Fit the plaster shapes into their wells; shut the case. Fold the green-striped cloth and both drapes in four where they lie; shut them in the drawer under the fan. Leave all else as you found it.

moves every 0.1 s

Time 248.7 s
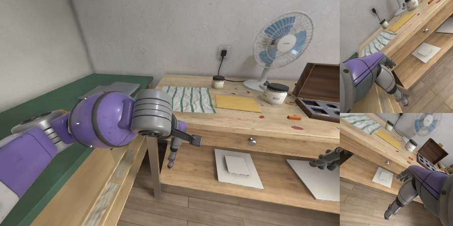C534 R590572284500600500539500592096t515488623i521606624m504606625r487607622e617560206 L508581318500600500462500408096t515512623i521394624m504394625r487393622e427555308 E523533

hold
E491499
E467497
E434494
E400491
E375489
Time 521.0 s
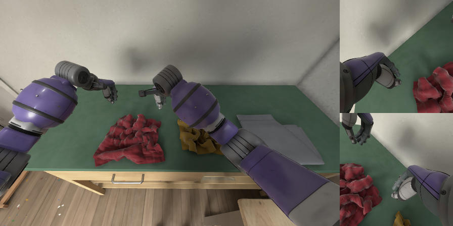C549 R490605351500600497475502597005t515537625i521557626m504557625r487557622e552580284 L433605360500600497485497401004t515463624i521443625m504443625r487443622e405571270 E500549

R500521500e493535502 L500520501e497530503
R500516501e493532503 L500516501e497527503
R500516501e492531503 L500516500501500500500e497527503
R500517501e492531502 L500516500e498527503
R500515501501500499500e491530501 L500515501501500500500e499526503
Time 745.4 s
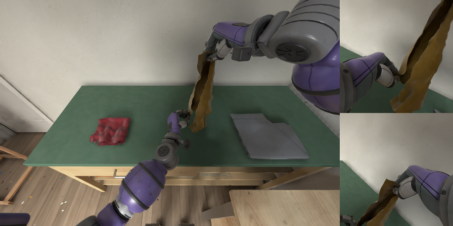C549 R532544341486588545474452584000t517550621i524557626m505550624r487549622e608551277 L523613342572535560550534420000t515453621i520442625m504444623r488446621e452608238 E500549

Lr500501500
Li500518493
Lr500501500
hold
Lt503479489i498518493m500506498r500501500
hold
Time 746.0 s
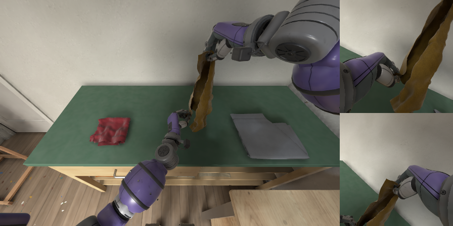C549 R532544341486588545474452584000t517550621i524557626m505550624r487549622e608551277 L523613342572535560550534420000t516453621i522442625m504447623r488447621e452608238 E500549

Lr500501500
Lt503478488i498519492r500501500
Lm501505497
Lr500501500
Lm501505498r500501500
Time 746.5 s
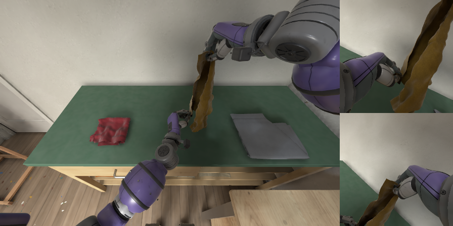C549 R532544341486588545474452584000t517550621i524557626m505550624r487549622e608551277 L523613342572535560550534420000t517452621i526445625m504448623r488448621e452608238 E500549

Lt502479489i494516493
hold
hold
Lt503479489i496518492m500506497r500501500
hold
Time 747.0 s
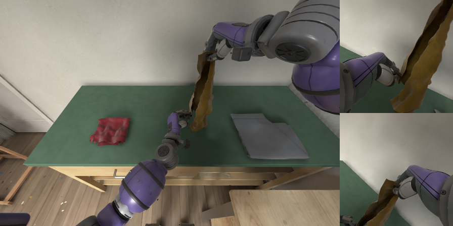C549 R532544341486588545474452584000t517550621i524557626m505550624r487549622e608551277 L523613342572535560550534420000t516451621i525445625m504448624r488449621e452608238 E500549

hold
Li492514494
hold
Lt504480489
Li496516492
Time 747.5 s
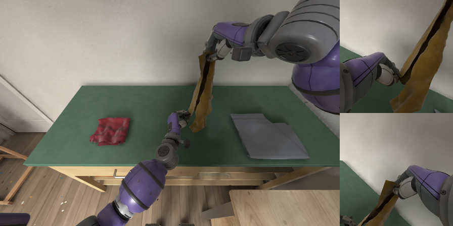C549 R532544341486588545474452584000t517550621i524557626m505550624r487549622e608551277 L523613342572535560550534420000t513449620i522446625m503446624r488450621e452608238 E500549

hold
hold
hold
Lm502510496
hold
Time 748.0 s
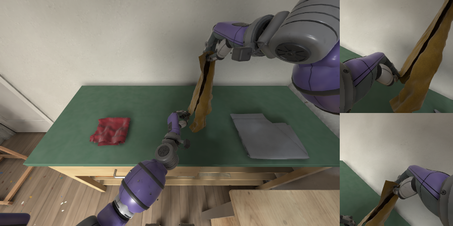C549 R532544341486588545474452584000t517550621i524557626m505550624r487549622e608551277 L523613342572535560550534420000t511449620i519445625m503445625r488450621e452608238 E500549

hold
hold
hold
hold
R501501499 L494500500499501502500
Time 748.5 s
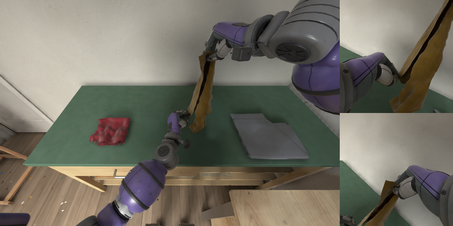C549 R532544341486588545474452584000t517550621i524557626m505550624r487549622e608551277 L523613342572535560550534420000t511449620i519445625m504445625r488450621e452608238 E500549

R503503499499498501500 L489500499499502504500
R503504499498497502500 L486498498500502505500i500518492
R504504498498497502500 L485498498500503505500
R504505498498497501500 L484497498500504505500
R504505498498496502500 L482497499499504505500t508480489r500501500
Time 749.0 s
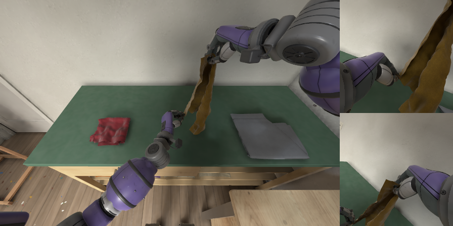C549 R533546340482589542471454584000t517550621i524557626m505550624r487549622e610551273 L516612341572541556543537418000t511449620i518445625m504444626r488450621e441607240 E500549

R505505499498495502500 L481496498499504506500
R506506498497495502500 L481494498499504507500
R505506498497495502500 L481493497500504507500
R505506498497496503500 L480492498500505507500e465484513
R506506498497496503500 L481491497499505507500e464481515
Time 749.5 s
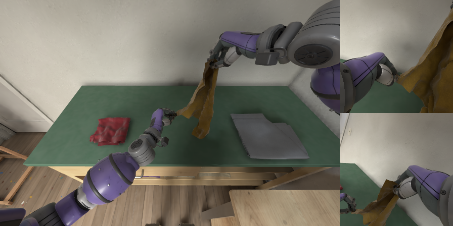C549 R536549339475590536465457583000t517550621i524557626m504550624r487549622e615551267 L506609339570550550532540414000t510449620i518445625m504444626r488451621e424601245 E500549

R506507498497495502500 L481489498499505507500
R506507497497494502500 L481488497499505508500
R506507497497494503500 L481487497499505508500
R507507498497494503500 L482486497499505508500
R507507498497494503500i496479491 L482485497500506508500
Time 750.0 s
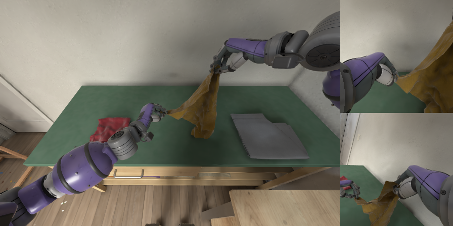C549 R539553337467590528459460582000t517550621i524557626m504551624r487549622e618550260 L496603338567561543518543411000t509449620i518446625m504442627r488451621e407589252 E500549

R507507498497495503500 L483484497500506508500
R506508497497495503500 L484482498499506509500i502518492
R506508497497494502500 L486481497499506509500
R507507498497494502500i499478491r500499500 L487480497499505508500
R507507498497494503500 L488479497499505508500
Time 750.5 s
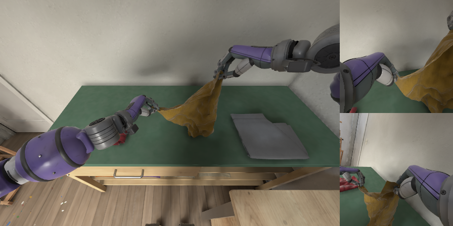C549 R542557335461590520452462579000t515550621i521557626m504550624r487549622e621549256 L487594336561571536503543410000t510449620i518446625m504442627r488451621e395573257 E500549

R506507497497494503500 L490479497499506508500m500513493
R506507497496495503500 L492479497499506508500
R506507498497495503500t503521488 L493478497500505508500e489471509
R506507498497494502500 L495478498500505508500
R506507498497495502500e501499498 L496478498499505508500
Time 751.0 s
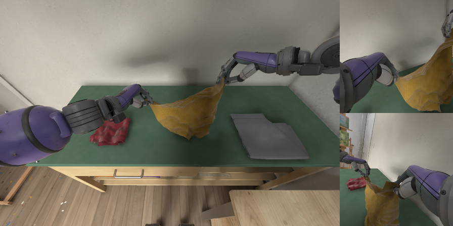C549 R545561333455589510446464576000t516550621i523556626m504551624r487548622e622549253 L483583334552580530488542410000t509449620i518447625m503442627r488451621e388559261 E500549

R506507498497495502500 L498478497499505508500
R506507498497495503500 L499478497499505507500
R505506498497495503500 L500479497499505507500
R505505498498495502500 L501479498499505507500
R504505498498496502500t503521489 L502480498500504506500
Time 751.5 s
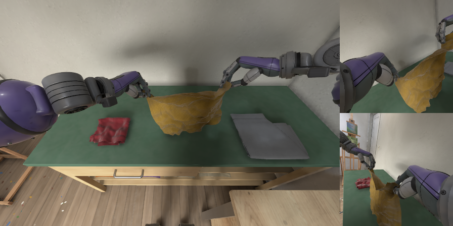C549 R547564332450587502441465572000t516550621i523555626m504551624r487548622e621550252 L482572332544587524474538411000t509449620i518447625m503442627r488451621e387549265 E500549

R504506499498496502500 L503482498500504505500
R504505499498496502500 L504483498500504505500
R504504499498496501500m500493496 L504484499499504505500
R503504498498497501500m500492496 L504486499499503505500
R503504499498498501500t503521488i496479490r500499500 L504489499500502504500
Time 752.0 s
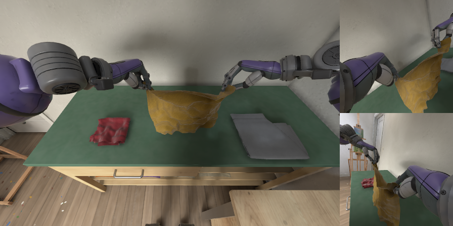C549 R549566331448585495437465570000t516550621i523556626m504551625r487548622e621552253 L484564331537591521465534413000t509449620i518448625m503442627r488451621e389544270 E500549

L502493499500501502500
hold
hold
hold
hold
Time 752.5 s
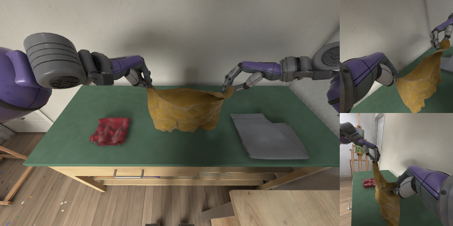C549 R550567331447585493437466570000t515550621i522556626m503551625r487547622e621552253 L484562331536591521464534413000t509449620i518448625m503442627r488451621e389543272 E500549

hold
hold
hold
hold
hold
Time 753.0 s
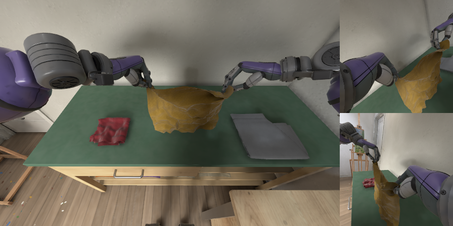C549 R550567331447585493437466570000t515550621i522556626m503551625r487547622e621552253 L484562331536591521464534413000t509449620i518448625m503442627r488451621e389543272 E500549

hold
hold
hold
hold
R500500499
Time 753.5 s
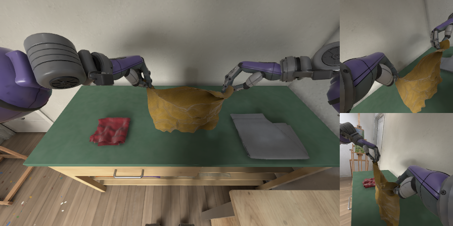C549 R550567331447585494437466570000t515550621i522556626m503551625r487547622e621552253 L484562331536591521464534413000t509449620i518448625m503442627r488451621e389543272 E500549

R500502496 L500502496
R500505493 L500505492
R500508489 L499509489
R501511487 L499511487
R501513488 L500513487
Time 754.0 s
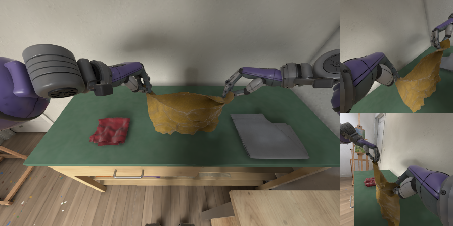C549 R550570327447585494437466570000t515550621i522556626m503551625r487547622e622551249 L484565327536591521464534413000t509449620i518448625m503442627r488451621e388544269 E500549

R500514489 L500514489
R500515492 L500515492
R500515496 L499515496
R500515500 L500516500500500501500e500503498
R500514504501501500500 L500515504500499502500
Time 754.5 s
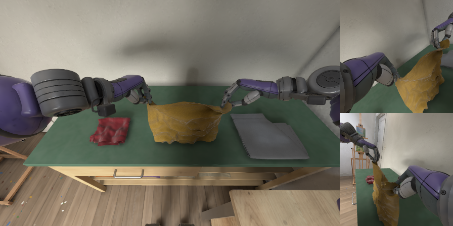C549 R550578324447585494437466570000t515550621i522556626m503551625r487547622e623551245 L484573324535591521464534413000t509449620i518448625m503442627r488451621e387547266 E500549

R500513508501502499500 L501512508501498502500
R500512511501502499500 L501511512501497502500
R500509514502502499500 L500509515501497502500
R500509515502503498500 L500509516501497502500
R500509516502503498500 L500510516501497502500
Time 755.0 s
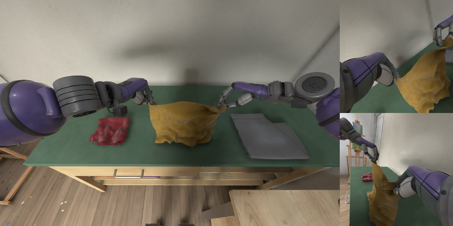C549 R550584330449586498439465571000t515550621i522556626m503551625r487547622e621556248 L484579330531592524466534412000t509449620i518448625m503442627r488451621e390551270 E500549

R500509516502503499500 L500510516501497502500
R500509516502503499500 L500509517501497502500
R499508516502503499500 L501508517502497503500
R500507517502503498500 L501508517501497503500
R500508517501503498500 L500507517501497502500
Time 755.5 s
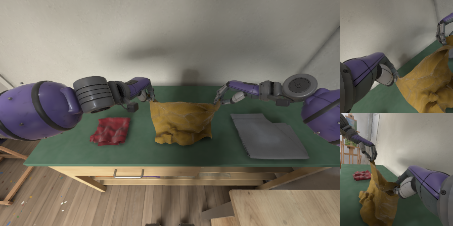C549 R550588338451587503442464573000t515550621i522556626m503551624r487547622e617561253 L484584339526593527470534411000t509449620i518448625m503442627r488451621e394554274 E500549

R500507517501503499500e494504511 L500506518501497502500
R500506517502503499500 L500506518501497502500
R500505517502502499500 L501505518502497502500
R500506517502502499500 L501506518502497502500
R499506517502503499500 L501506517501498502500e508500509
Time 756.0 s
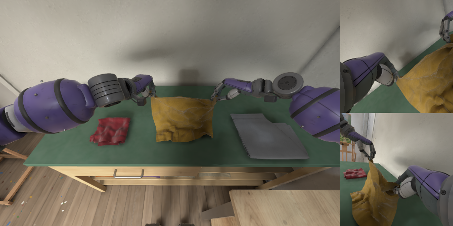C549 R550592348452588507444463574000t515550621i522556626m503551624r487547622e613564259 L484587349521593530473535410000t509449620i518448625m503442627r488451621e399557278 E500549

R500506517502503498500 L500506517501498502500
R500505518502503498500 L500505518501497502500
R500505518501503499500 L500506518501497502500
R500505517501503499500 L500505518501497502500
R499506517502503499500 L500505518501497502500
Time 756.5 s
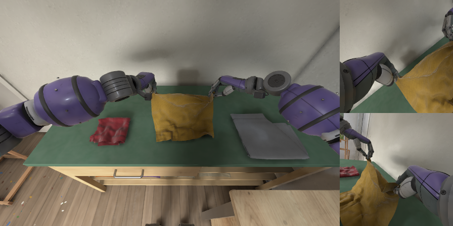C549 R550595357455588512447463576000t515550621i522556626m503551624r487547622e609566264 L484590358516593532476535410000t509449620i518448625m503442627r488451621e404558283 E500549

R499506517502503499500 L501506517501497502500
R500506517502502498500 L501506517501497502500
R500507516502502498500 L500507517502497503500
R500509514501503499500 L500509515
R500511513501503499500 L500511513501498502500
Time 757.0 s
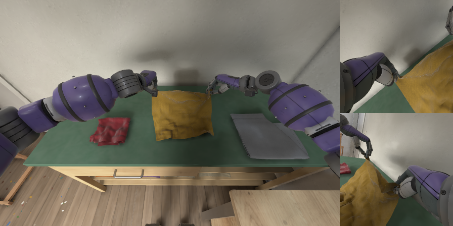C549 R550599366457589516450462578000t515550621i522556626m503551624r487547622e604569270 L484594367511593535479536409000t509449620i518448625m503442627r488451621e410560286 E500549

R500512512i497478490 L500512512
R500514511 L501514511
R500516510501501500500 L500516510501499500500e507504503
R500516509 L500517509501498501500
R500516509501501499500 L500516509
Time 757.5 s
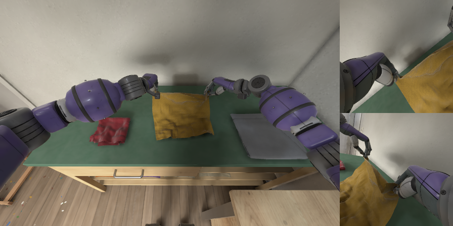C549 R550606372458589518451461578000t516550621i523556626m503551624r487547622e598572273 L484601373508593536481537409000t509449620i518448625m503442627r488451621e414562288 E500549

R500514508 L500515508
R500512507501501499500 L500512507
R500509505 L500509505500499501500
R500506503500501500500 L500506504
R500503502
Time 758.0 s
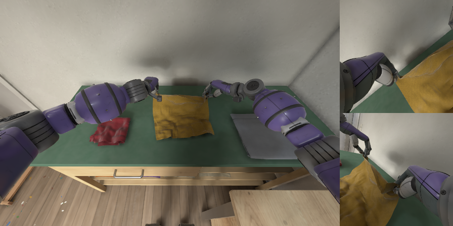C549 R550612375459589520452461578000t516550621i523556626m503551624r487547622e594574275 L484607376507593536481537409000t509449620i518448625m503442627r488451621e417565289 E500549

R500501501
L500500500
hold
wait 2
R501500497501498500500 L500501496501500500500
R501500493502497500500 L501501492501499500500
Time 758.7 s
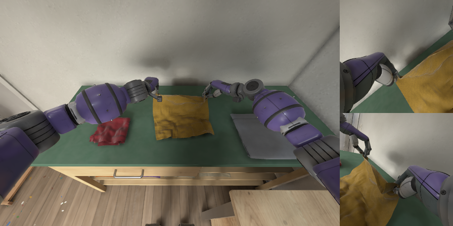C549 R550612375459589520451460578000t516550621i523556626m503551624r487547622e594574275 L484607376507593537481537409000t509449620i518448625m503442627r488451621e417565288 E500549

R501501489502495500500 L501501487501499500500
R502501487503494500500 L502501484502498499500
R502501486503494500500 L501503482502498499500
R502502486503494499500e507500491 L502503483502498500500
R502502486503493499500e507500492 L502502483
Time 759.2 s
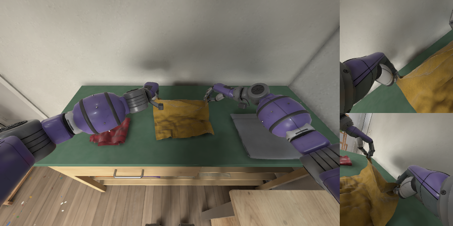C549 R551613368458588520443457570000t515550621i523555626m503551624r487547622e597576271 L485608368507592540484540410000t509449620i518448625m503443627r488451621e415569284 E500549

R503503486503493500500 L502502483502499500500
R502506486503494500500 L501505483502498500500
R501504488503495500500 L502503484502498500500e497505493
R502507488503494500500 L502506484502498500500e498505493
R502507488503494500500 L502508485502498500500
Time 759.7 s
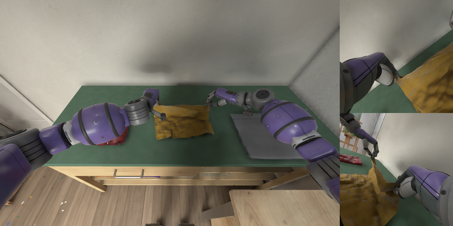C549 R552615361456587520436453561000t515550621i523555626m503551624r487547622e599577267 L486610360506590543487544411000t509449620i518448625m503443626r488451621e413573281 E500549

R502508487502494500500 L503510484501498500500
R502506488502495500500 L503508485502498500500
R502507488503495499500 L502508484502498500500
R502508488503494499500 L502508484502498499500
R502507489502494500500 L502508486
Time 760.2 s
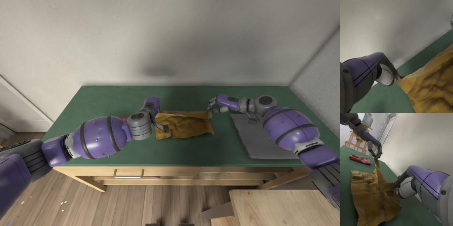C549 R553619355454587520430451551000t515550621i523555626m503551624r487547622e599580263 L487615351505588546491547412000t510449620i518448625m502443626r488451621e413578276 E500549

R502508489502495500500 L503509486502499500500
R502510490502496500500 L502511487502498500500
R502510490502495500500 L503512487502498500500e503508494
R502510490502495500500 L503513487502498500500
R502510490502495499500 L503513488502498500500
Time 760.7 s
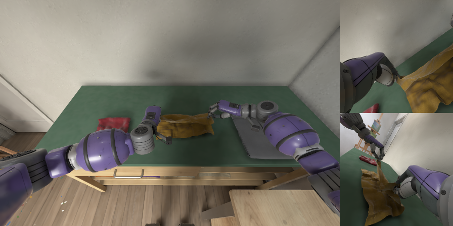C549 R554624349453586519425449543000t515550621i523555626m503551624r487547622e599582261 L488620344504587550493550413000t510449620i518448625m502443626r488451621e414582272 E500549

R502511490502496499500 L502513489502498500500
R501511491502496500500 L502513489502498500500
R501512492502496500500 L502514488502498500500
R502511493502496500500 L502513489502498500500
R502512495502496500500 L502514490503498500500
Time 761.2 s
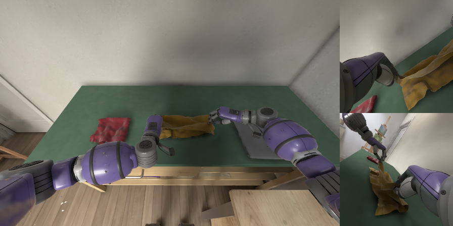C549 R555630345452585519422448535000t515550621i523554626m503551624r487547622e598584259 L489627338502585553496553415000t510449620i518448625m502443626r488451621e416587267 E500549

R501513497502496499500 L502515491503498499500
R500512501502497499500 L502516493502498499500e505506495
R499512504i496480491 L502516495502498500500
R499510506 L501514498
R499509505 L500513499
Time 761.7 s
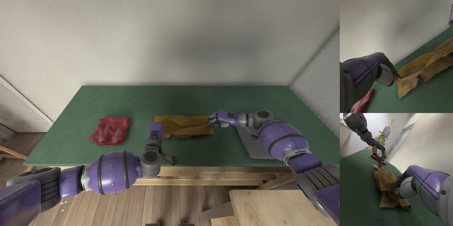C549 R554636345451585519421448531000t515550621i523554626m503551624r487547622e593585263 L490635335501583556499556417000t510449620i518448625m502443626r488451621e419591264 E500549

R500506505 L500509500
R499505503 L500507501501499500500
R500502502
L500502500500500500500
R500500500
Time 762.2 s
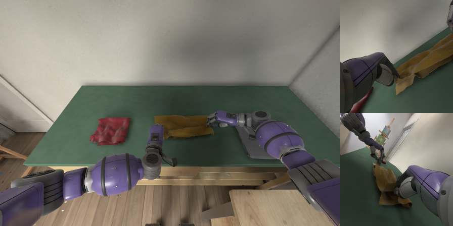C549 R554638347451585519420448531000t515550621i523554626m503551624r487547622e591585266 L490638336500582557500557418000t510449620i518448625m502443626r488451621e421592263 E500549

hold
hold
hold
R501502500t504520489 L499501500m502512494
R501503500t503512494i497486494m501496498r500503500 L499502499t508489495i501512495m502509496r500498500
R501502500t501495501i498498498m501504500r500510501 L499503499t506506502i501501499m502502498r500492500
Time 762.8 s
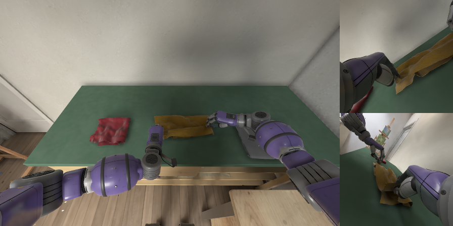C549 R555639347452585519420448531000t515550621i523554626m503551625r487548622e591585266 L490639335500582557500557418000t510450620i519448625m503443626r488450621e420592263 E500549

Rt500489503i498500499r500507500 L499502499t505513504i501497501m501501499
R502500500t500481504i499507500m500509501r501508499 L499501498t505521505i501489501m501495499r500490500
R503499499i498502499m500507501r500504499 L499500496t506517505i502491502m500500499r500497500
R504498499t500482502i498507499m500510501r500508500 L499499494t504515502i502489500m500494499r500493500
R505498499t500496500i499502499m500503500r500504501 L499499492t501502500i501498500m500499500r500498500
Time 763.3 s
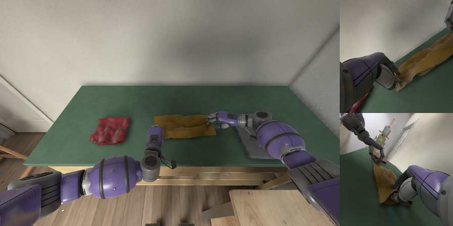C549 R556638346452585519420448531017t515529625i521561625m504562625r487560621e591585266 L489639333500582557500557418018t516471625i522437626m504439625r488439621e420593262 E500549

R508498498t500496500i500507500m500506500r500508500 L499499489t499504499i500495499m500493500r500493500
R511498498t500501500i501503501m500502500r500504500 L498499487t499499499i499500500m500498500r500497500
R514499498t500494500i500508501m500507500r500509500 L498497485t499505500i499494500m500493500r500493500
R514499499t500498500i500502500m500502500r500503500 L499495485e494499496
R514498500t500493500i500506500m500507500r500507500 L498490486i500496500e493497497
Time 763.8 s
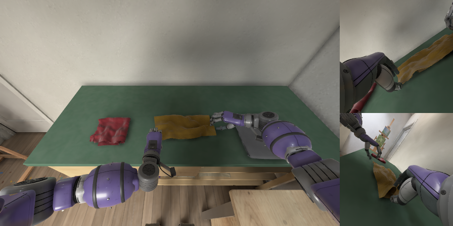C549 R562638345451585519420448531027t515526625i521568625m504568625r488569622e593583266 L488637326501582557500557418028t515475625i521431625m504431625r488431621e417593259 E500549

R512497502t500495500i500505500r500505500 L495484488e490496497
R511496505t500495500m500505500 L490477491e485492497
R508497507 L484474494e480488498
R504496510 L478473498
R500498511 L473477499
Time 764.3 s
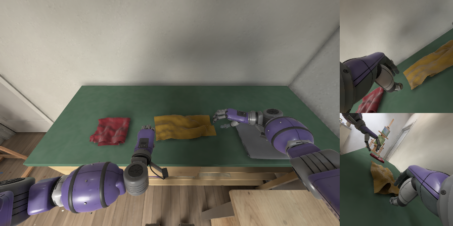C549 R566636349451585519420448531038t515521625i521573626m504573625r488574622e592580270 L480625322500582557500557418030t515475625i521431625m504431625r488430621e408588257 E500549

R498499513 L470481501
R497500512 L472487502
R497500507 L483494502
hold
hold
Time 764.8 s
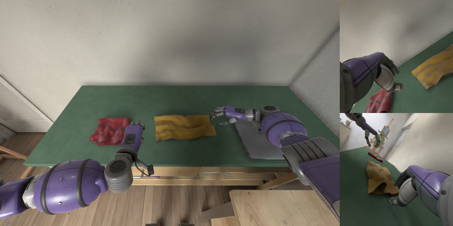C549 R565636352451585519420448531038t515521625i521573626m504573625r488574622e588578277 L471620323501582557500557418030t515475625i521431625m504430625r488430621e399580254 E500549

hold
R500499500 L500499500
R500498501e507503495 L500498500
R500498501e513510491 L500498501e498504505
Re517517487 Le496509507
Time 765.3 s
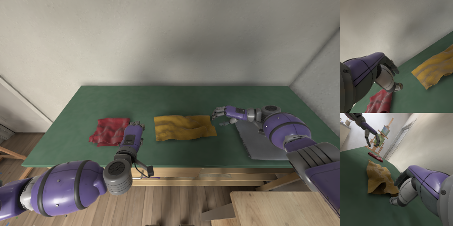C549 R565634350452586519420448531038t515521625i521573626m504573625r488574622e591578273 L471618321500583556500556417030t515475625i521431625m504430625r488430621e399579253 E500549

Re520520486 Le496513507
Re520521488 Le496517507
Re519520489 Le496519507
R500498500e517518491 L500499500e497519507
Re514516493 Le497518506
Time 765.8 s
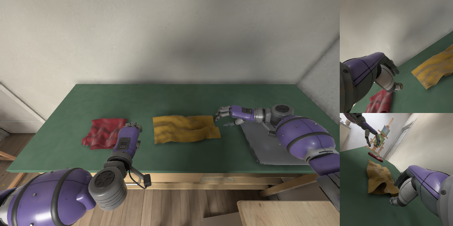C549 R565623342452586519420448531038t515521625i521573626m504573625r488574622e601578258 L471608312500583556500556417030t515475625i521431625m504430625r488430621e396578248 E500549

R500500500e510514496 L500500500e498516505
R500501500e507510498 L500500500e499512504
R500501500500500501500e503506499 L500501500e500507502
hold
R500500500
